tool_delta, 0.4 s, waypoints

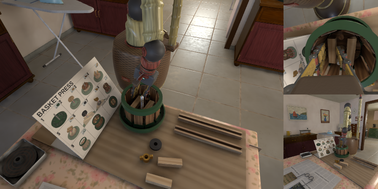R -14 599 583, -21 97 13, 84 24 -48, 33. Base. Camera 1519, 0 71 70, 100 0 0

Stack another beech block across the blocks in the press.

R485505422498502509509 B500500500
